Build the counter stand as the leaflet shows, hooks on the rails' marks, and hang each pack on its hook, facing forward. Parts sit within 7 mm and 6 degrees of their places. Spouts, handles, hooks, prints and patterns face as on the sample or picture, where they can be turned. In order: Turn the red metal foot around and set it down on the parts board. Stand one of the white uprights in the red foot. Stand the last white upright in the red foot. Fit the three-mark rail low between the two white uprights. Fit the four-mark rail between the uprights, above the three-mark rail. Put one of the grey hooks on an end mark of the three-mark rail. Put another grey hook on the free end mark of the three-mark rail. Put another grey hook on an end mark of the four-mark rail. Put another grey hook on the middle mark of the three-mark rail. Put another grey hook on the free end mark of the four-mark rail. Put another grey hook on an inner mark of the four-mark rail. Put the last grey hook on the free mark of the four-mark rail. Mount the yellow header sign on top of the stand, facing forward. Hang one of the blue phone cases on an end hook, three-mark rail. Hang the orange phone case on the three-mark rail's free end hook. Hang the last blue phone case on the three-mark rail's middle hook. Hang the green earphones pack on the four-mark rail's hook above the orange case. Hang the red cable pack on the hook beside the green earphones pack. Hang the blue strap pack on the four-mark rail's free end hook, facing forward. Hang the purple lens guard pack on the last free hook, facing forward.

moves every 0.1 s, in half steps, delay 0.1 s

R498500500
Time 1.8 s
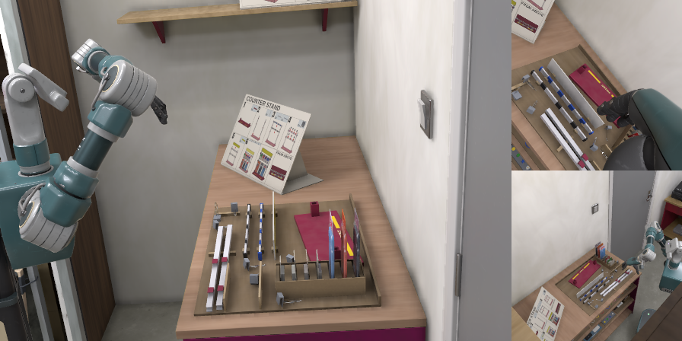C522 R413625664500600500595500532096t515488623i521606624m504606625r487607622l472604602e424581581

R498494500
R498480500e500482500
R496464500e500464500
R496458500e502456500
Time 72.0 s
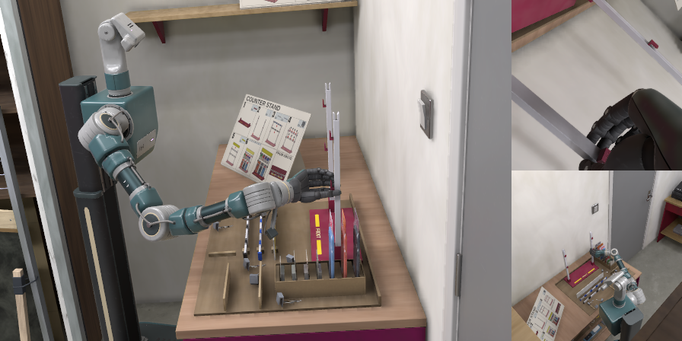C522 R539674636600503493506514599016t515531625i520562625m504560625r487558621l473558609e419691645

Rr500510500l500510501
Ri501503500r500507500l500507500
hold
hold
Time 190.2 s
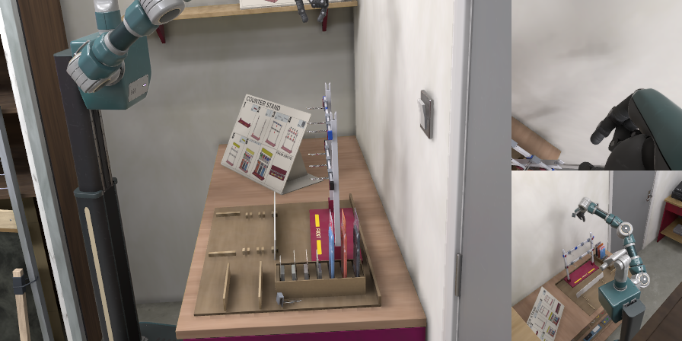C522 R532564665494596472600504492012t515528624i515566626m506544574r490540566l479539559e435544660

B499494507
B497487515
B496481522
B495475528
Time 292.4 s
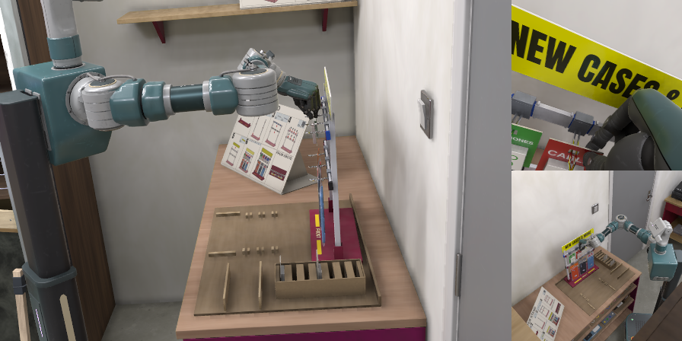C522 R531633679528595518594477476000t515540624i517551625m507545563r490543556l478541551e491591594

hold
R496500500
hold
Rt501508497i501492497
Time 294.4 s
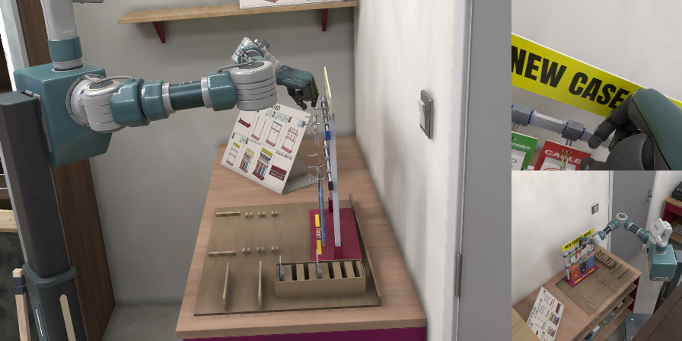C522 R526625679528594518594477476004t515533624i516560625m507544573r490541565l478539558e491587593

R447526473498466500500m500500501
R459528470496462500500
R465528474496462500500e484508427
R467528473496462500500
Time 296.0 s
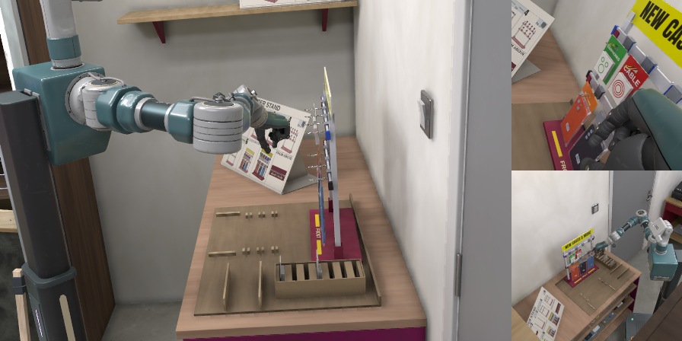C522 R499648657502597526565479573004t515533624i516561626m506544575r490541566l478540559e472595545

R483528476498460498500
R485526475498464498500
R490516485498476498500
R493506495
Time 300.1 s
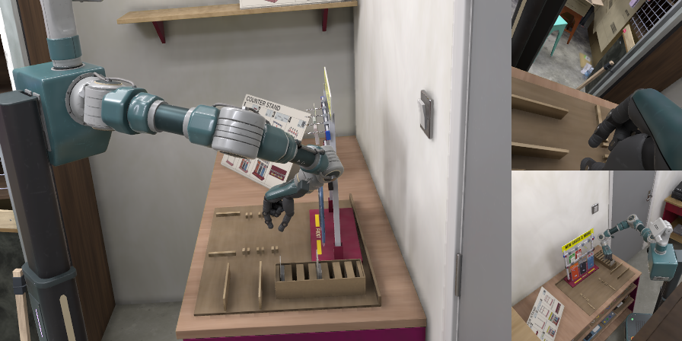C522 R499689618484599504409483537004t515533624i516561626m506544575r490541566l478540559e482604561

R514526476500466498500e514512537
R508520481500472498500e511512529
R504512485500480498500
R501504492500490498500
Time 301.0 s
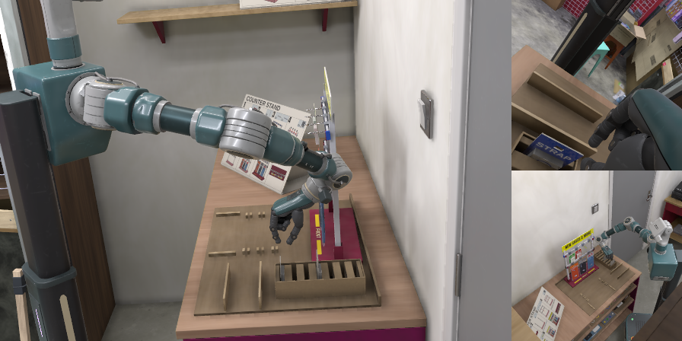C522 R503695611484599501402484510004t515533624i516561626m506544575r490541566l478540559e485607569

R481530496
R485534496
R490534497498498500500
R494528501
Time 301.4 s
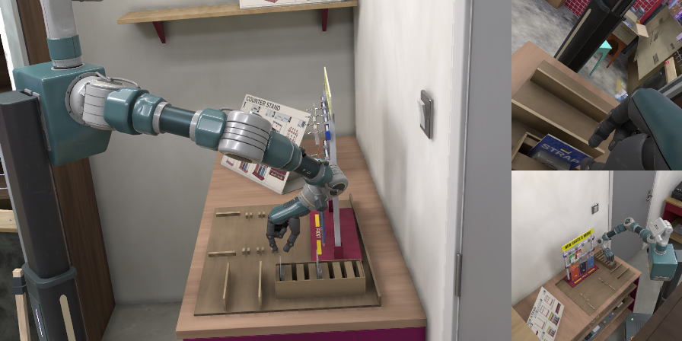C522 R500701611485599501402485510004t515533624i516561626m506544575r490541566l478540559e484609569

R496514502
R496504500
hold
Rt500504500i500495500
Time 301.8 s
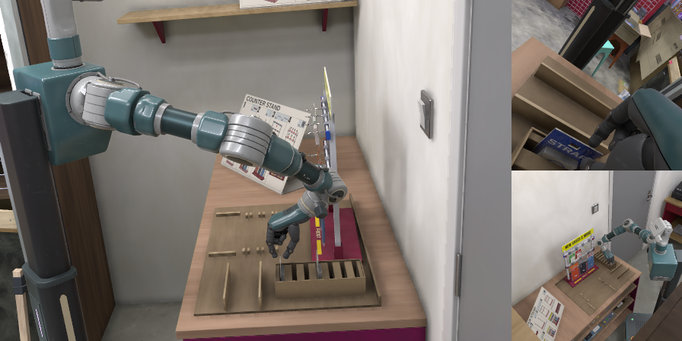C522 R500705611485599500402485509004t515533624i516561626m506544575r490541566l478540559e485611570

hold
Rt500504500i500495500
Rt500504500i501494500
Rt500504500i501495500
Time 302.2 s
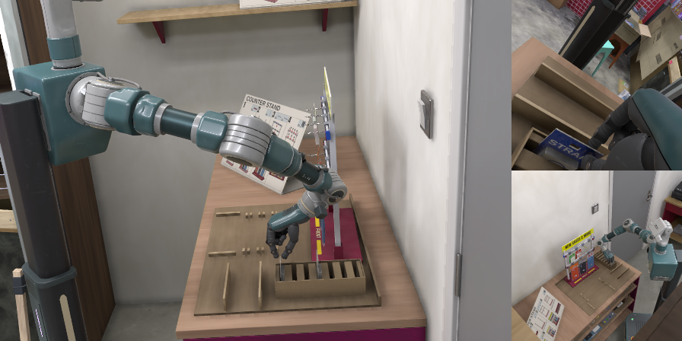C522 R500705610485599500402485509000t515537624i516556626m506544574r490541566l478540559e485611570

Rt500504500i501495499
Rt500504500i500497499
Rt501503499i501494498m500500499
Rt501507497i502490497m500500497r500500498l501500499
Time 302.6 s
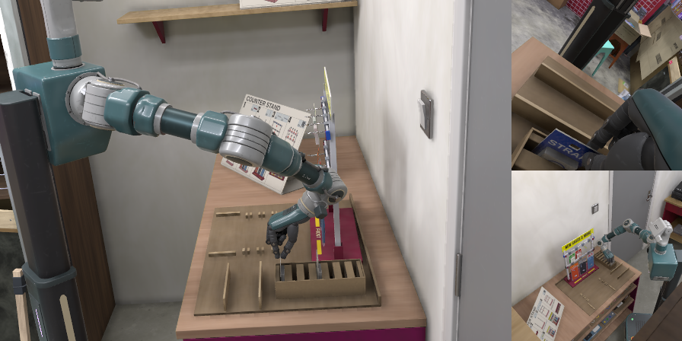C522 R500705611485599500402485509000t515540625i516553626m506544574r490541566l478540559e485611570

Rt501510496i502486495r500500497l501500497
Rt501510496m500500497
R496488500500502500500t501511496m500500497r500500497
R498468500500504498500m500500497r500500497l500500498
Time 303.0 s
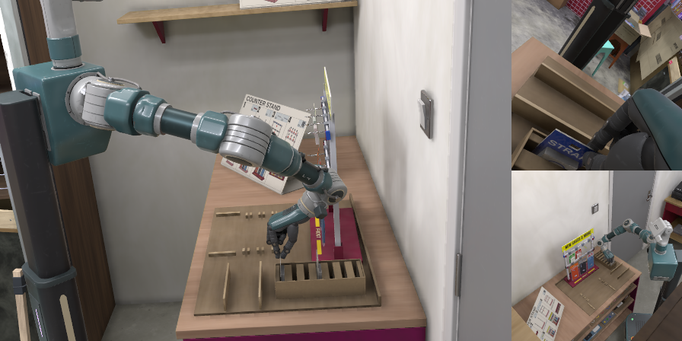C522 R500704610485599500402485509000t515540624i517551626m506544571r490541563l479540556e485611570

R498446500500508498500m500500497l500500498
R498426496500514500500m500500497r500500497l500501498e490462463
R497426492500522500500
R499442488500532500500m500500497r500501497l500501498
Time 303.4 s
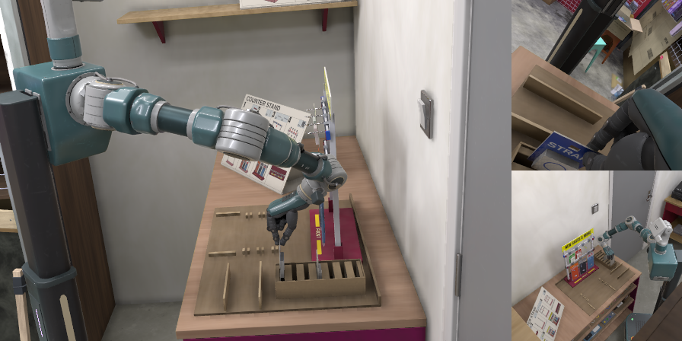C522 R500693610486599501403486517000t515540624i517551626m507544567r490540560l479540554e483606565

R500462484500538502500
R502472482500540502500m500500497l500501498
R500474482502538502500m500501498r499501498
R500474482502538500500
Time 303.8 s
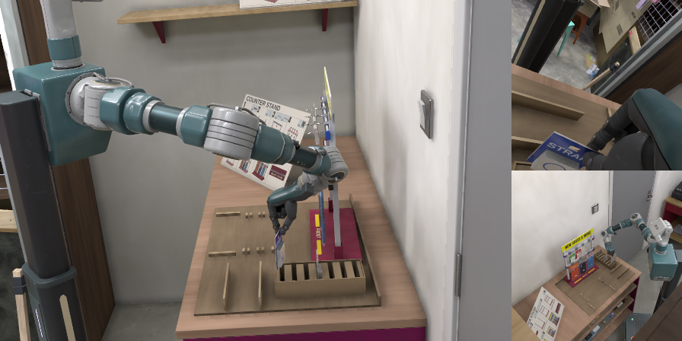C522 R501685607486599505411485542000t515540624i517551626m507544564r490541557l478541552e478602554

R498474484500540500500
R499474486500540502500
R501474488502540502500
R501474488502538500500
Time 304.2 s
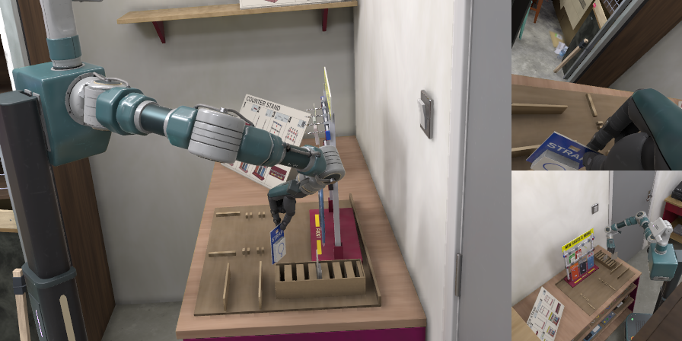C522 R501680604487599509426484566000t515540624i517551626m507545563r490542556l478542551e472599545

R501474490502538500500
R499474494502540500500
R499476494502540502500
R500474496502540502500
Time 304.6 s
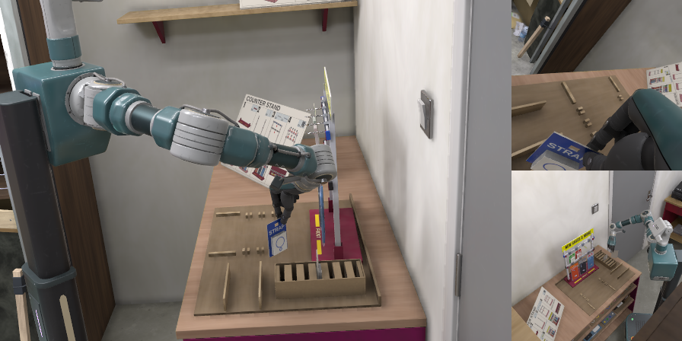C522 R502675602490599514448483584000t515540624i517551626m507545563r490542556l478542551e464596537

R500474498502538500500
R500474500500538500500
R498474502500540500500
R498474504502540500500
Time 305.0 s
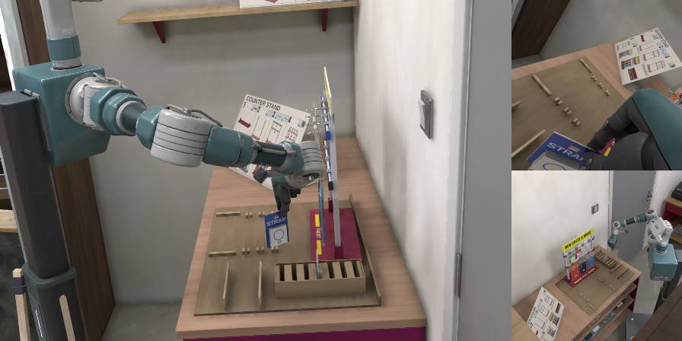C522 R503670602494598516473483595000t515540624i517551626m507545563r490542556l478542551e456594530

R499474506502538500500e461496474
R501474508502538500500
R501474510502540500500
R499474510502540498500
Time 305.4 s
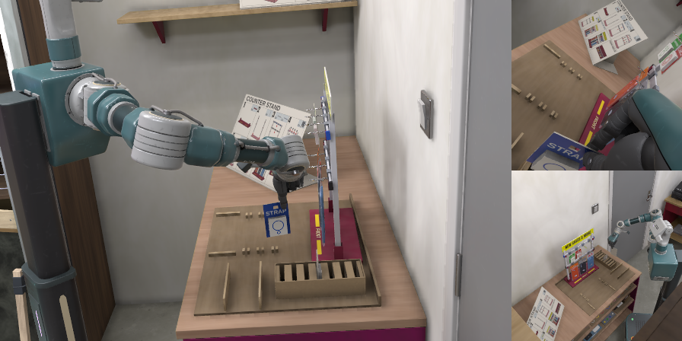C522 R504665603499598519501481598000t515540624i517551626m507545563r490542556l478542551e448593525

R499480510502530498500
R499488506502516500500
hold
R498500502500500500500
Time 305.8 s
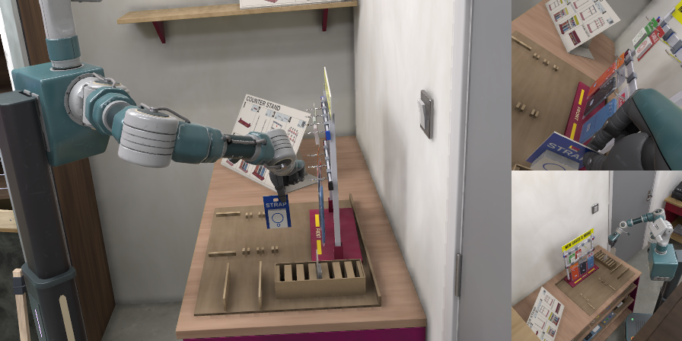C522 R504661605503598519519480596000t515540624i517551626m507545563r490542556l478542551e443590523

hold
R496494504500508500500
R497484510500524500500
R500478516500536498500
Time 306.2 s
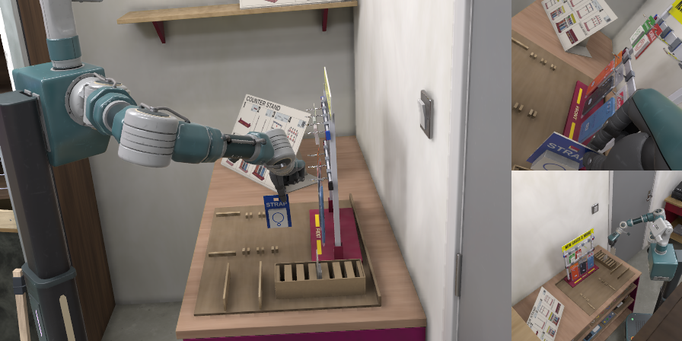C522 R504661605504598519523480595000t515540624i517551626m507545563r490542556l478542551e443590522

R500476518500540498500
R500476520502538500500
R500478520502534500500e498468502
R500480522502532500500e505474506
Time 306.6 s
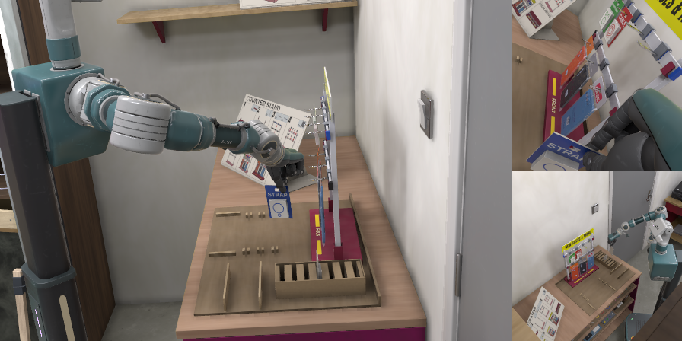C522 R505656608510598518547480586000t515540624i517551626m507545563r490542556l478542551e441584522

R499480524502530500500e504492504
R499480524502530500500e502514500
R501478524502532498500e504524500
R501478526502536498500
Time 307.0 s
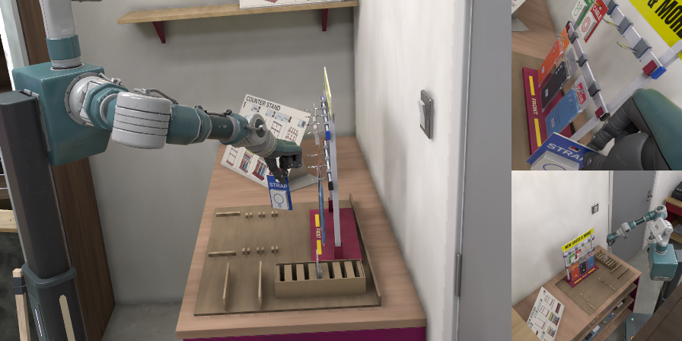C522 R505652613513598516564479574000t515540624i517551626m507545563r490542556l478542551e441582522

R501476532502540498500
R504474534500542498500
R504474536500540498500
R502474538502540498500
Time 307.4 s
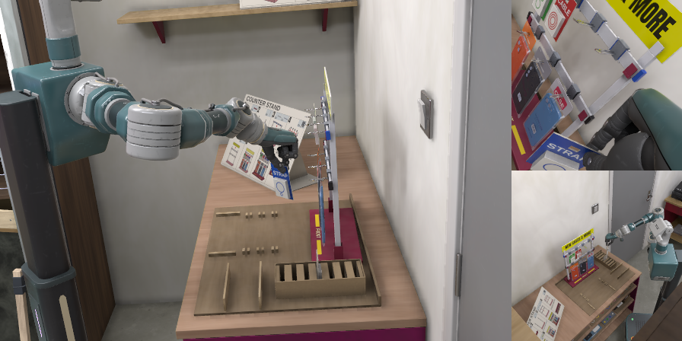C522 R506647619519597512582477553000t515540624i517551626m507545563r490542556l478542551e446588524

R502474540502540498500
R502474542502540498500
R502476542500540500500
R501476544500540500500
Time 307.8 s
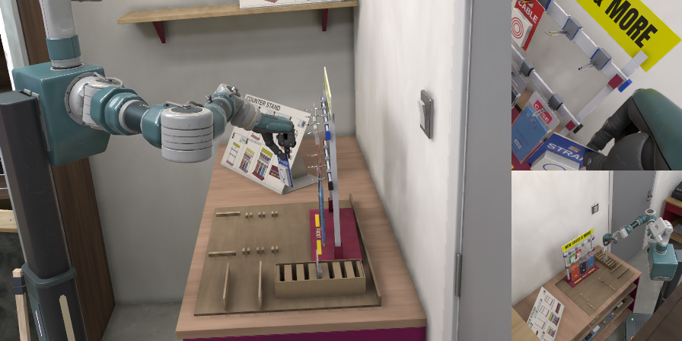C522 R508642627523597508593475528000t515540624i517551626m507545563r490542556l478542551e459593533

R501476546500540498500
R501476546500540498500
R507476546500540498500e566508596
R521476542498538498500e556500593
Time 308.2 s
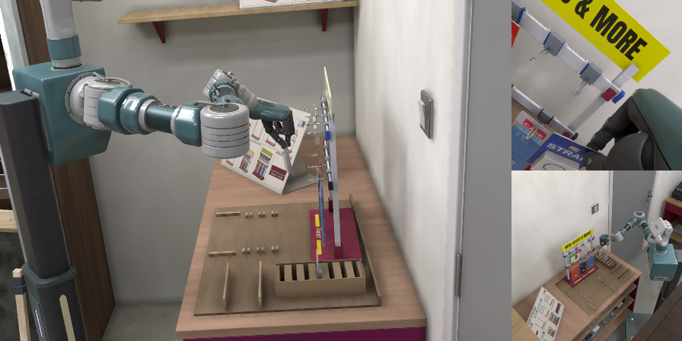C522 R509637636525597502597475501000t515540624i517551626m507545563r490542556l478542551e476598550

R534478533498532498500e540496572
R542488518500520500500e518500538
R537492504500508500500e505496506
R518498496e499496494
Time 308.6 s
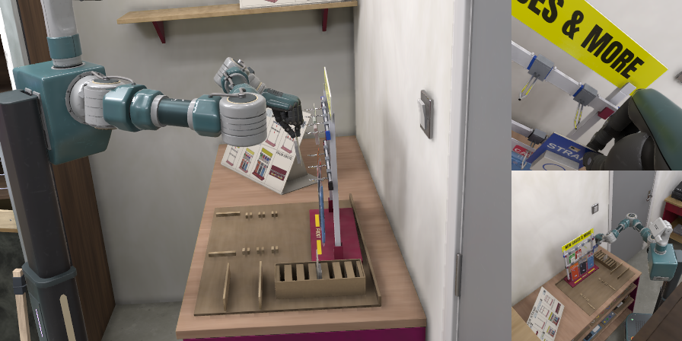C522 R517633642526597496595474482000t515540624i517551626m507545563r490542556l478542551e485598566

R502498498e498502496
Rt503512496i502489496r500501499
hold
hold
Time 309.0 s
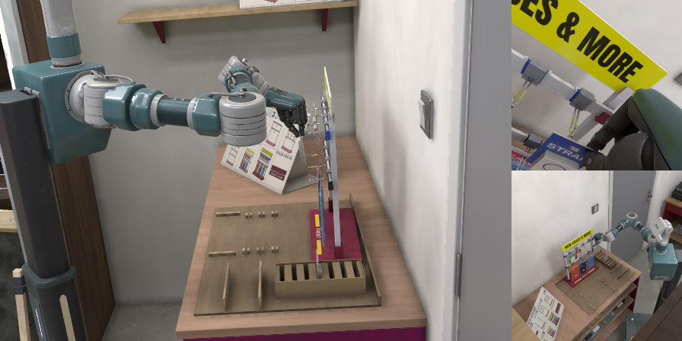C522 R518633642526597496595474482000t515540624i517551626m507545563r490542556l478542551e484598566

R507500505504498500500
R515500508508498499500
R523500506508498499500
R526500501
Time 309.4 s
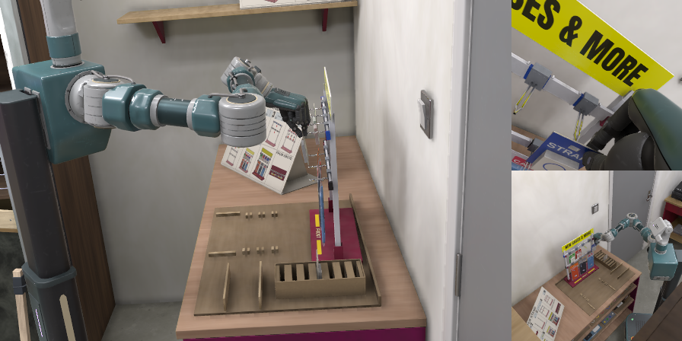C522 R521634643526597499595474482000t515540624i517551626m507545563r490543556l478542551e484598565

R528498499
R528498497
R524500497
R518504498
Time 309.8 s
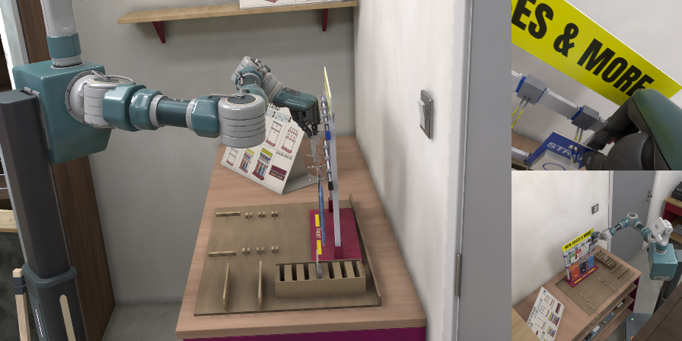C522 R527634643526597500595475482000t515540624i517551626m507545563r490543556l478542551e484598564

R510502499
hold
hold
hold
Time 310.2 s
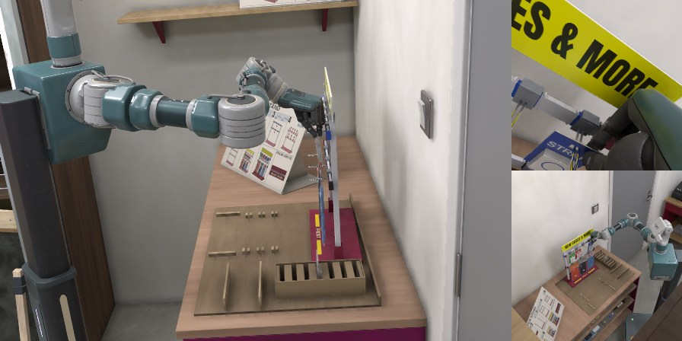C522 R530635642526597500595475482000t515540624i517551626m507545563r490543556l478542551e484598564

hold
hold
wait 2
Rt501507498i501494498
Rt500501500i500499500
